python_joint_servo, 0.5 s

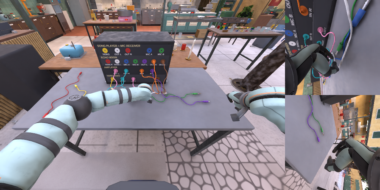R joints 17 73 6 131 74 -114 60, 454 -431 167, 7 -53 -85, 100 4 5, 14, tips 14 21 91, 14 58 92, 5 37 62. L joints 85 21 -79 68 71 -116 104, 621 88 30, -3 53 -84, -99 -13 -5, 4, tips 15 -28 91, 15 -52 92, 5 -37 62. Torso joints 198. Base. Head 0 35. Camera 176 -2 520, 70 0 -71, 0 -100 0
right.servo_j([0.301, 1.266, 0.100, 2.294, 1.283, -1.992, 1.043])
right.gripper.move(0.014)
right.move_thumb(0.014, 0.021, 0.091)
right.move_index(0.014, 0.058, 0.092)
right.move_middle(0.005, 0.037, 0.062)
left.servo_j([1.486, 0.363, -1.371, 1.179, 1.232, -2.022, 1.809])
left.gripper.move(0.004)
left.move_thumb(0.015, -0.028, 0.091)
left.move_index(0.015, -0.052, 0.092)
left.move_middle(0.005, -0.037, 0.062)
torso.move(0.198)
base.move(0.000, 0.000, 0.000)
head.move(0.000, 0.609)

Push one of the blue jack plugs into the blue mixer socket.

right.move_index(0.015, 0.058, 0.091)
left.servo_j([1.457, 0.295, -1.388, 1.038, 1.176, -1.944, 1.792])
left.gripper.move(0.007)
left.move_thumb(0.015, -0.026, 0.091)
left.move_index(0.015, -0.053, 0.092)
left.move_middle(0.005, -0.036, 0.063)
head.move(-0.002, 0.608)
